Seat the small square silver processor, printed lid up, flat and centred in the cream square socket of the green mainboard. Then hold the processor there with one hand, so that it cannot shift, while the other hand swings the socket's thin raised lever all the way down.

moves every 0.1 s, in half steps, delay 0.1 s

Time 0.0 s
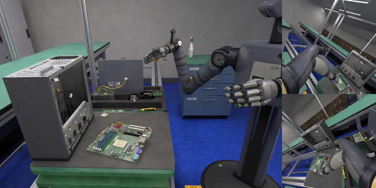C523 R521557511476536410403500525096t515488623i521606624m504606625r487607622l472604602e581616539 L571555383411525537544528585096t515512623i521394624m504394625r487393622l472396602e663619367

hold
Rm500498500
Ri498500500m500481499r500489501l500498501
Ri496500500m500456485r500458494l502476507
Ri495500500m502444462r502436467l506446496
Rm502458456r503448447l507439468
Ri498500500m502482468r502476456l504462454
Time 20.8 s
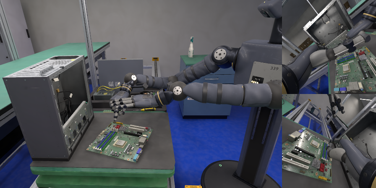C523 R471616448485594469460466415000t533579594i529610621m505540565r490537559l478538555e551599523 L491594414453588506588547489096t623489537i522387621m504347602r482355598l461375583e611561383

Re488452537
Re489452533
Re489452527
Re490454523
Re490454519
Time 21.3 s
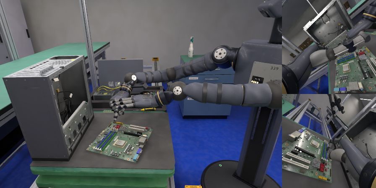C523 R471616448485594469460466415000t533578594i529610621m505540564r490537559l478538555e548587532 L491595414453588506588547489096t623489537i522387621m504347602r482355598l461375583e611561384

R502500498e491458515
Re493462511
Re493468507
R500498502
hold
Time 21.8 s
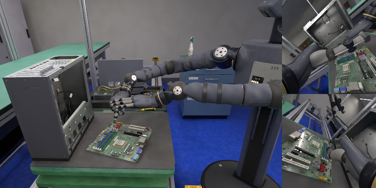C523 R471616447485594469460466415000t533578594i529610621m505540564r490537559l478538555e545576536 L491594414453588506588547489096t623489537i522387621m504347602r482355598l461375583e611561384

hold
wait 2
R500498498 L502502500
Re498504500 L502508500e500508500
R500498500e498508502 L500516500e500516500
Re498512504 L500520500e500520500
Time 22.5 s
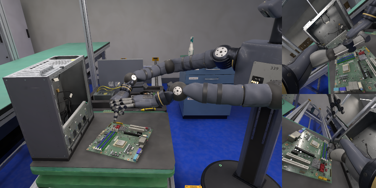C523 R471615448485594469460466415000t533578594i529610621m505540564r490537559l478538555e545576536 L491595414453588506588547489096t623489537i522387621m504347602r482355598l461375583e611561383

Re498516502 L500522500e500524500
Re498520502 L500526500e500528500
Re498522502 L500532498e500534500
Re498524500 L500536500e500538500
Re498528500 L502538500e500540500
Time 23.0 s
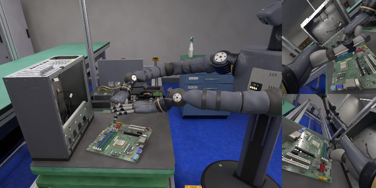C523 R471615448485594469460466415000t533578594i529610621m505540564r490537559l478538555e545581537 L491601414453588506588547489096t623489537i522387621m504347602r482355598l461375583e611569384

Re498528500 L502542500e500540500
Re496528500 L500544500e500540500
Re496530498 L500544500e500542500
Re496534496 L500542500e500544500
Re496534496 L500542500e500544500
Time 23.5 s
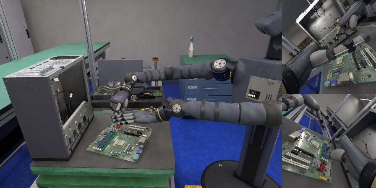C523 R471615448485594469460466415000t533578594i529610621m505540564r490537559l478538555e544588537 L491614414453588506588547489096t623489537i522387621m504347602r482355598l461375583e611579384

Re495534494 L502542500e500544500
Re495530494 L502540500e500540500
Re496526496 L500538498e500536500
Re495530494 L500534500e500536500
R500500500e495532492 L500528500e500534498
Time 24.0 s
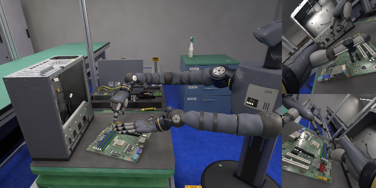C523 R471615448485594469460466415000t533578594i529610621m505540564r490537559l478538555e543597535 L491625414453588506588547489096t623489537i522387621m504347602r482355598l461375583e611590384

Re495526494 L500524500e502528500
R500500500e498518496 L502522500e500522500
Re498512498 L502516500e500516500
R502502500 L500512500
hold
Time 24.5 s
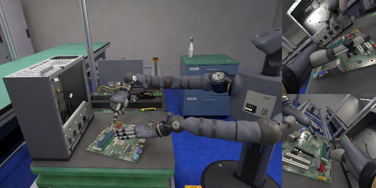C523 R471615448485594469460466415000t533578594i529610621m505540564r490537559l478538555e542603534 L491631414453588506588547489096t623489537i522387621m504347602r482355598l461375583e611597383

hold
L502500500
hold
R500500500
hold
R500506498 L500506500
R499516494 L502514498
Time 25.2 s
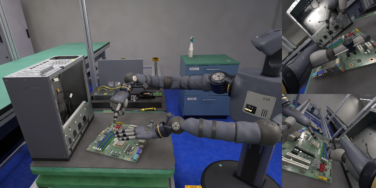C523 R471616448485594469460466415000t533578594i529610621m505540564r490537559l478538555e542603534 L491632414453588506588547489096t623489537i522387621m504347602r482355598l461375583e611598383

R497530488 L502520498
R496540484 L500520498
R496540484 L500516500
R499534488 L500512500
R499524492 L500508500
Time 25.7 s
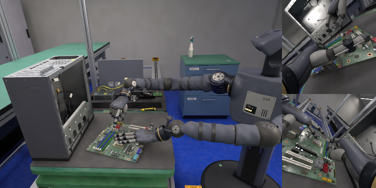C523 R470623445486594469460466415000t533578594i529610621m505540564r490537559l478538555e542606533 L491636414453588506588547489096t623489537i522387621m504347602r482355598l461375583e611600384

R502514496 L502506500
R502506498 L502504500
R500502500
R500500500 L502502498i500498499
Li500496498
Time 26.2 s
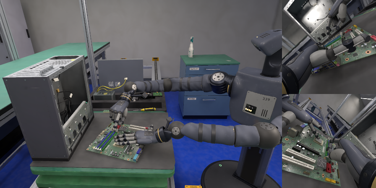C523 R470627444485594469460466415000t533578594i529610621m505540564r490537559l478538555e542607532 L491638414453588506588547489096t623489537i522387621m504347602r482355598l461375583e611601384

Li500494497
Li500498499
Li500502501
L500500502
L500504500
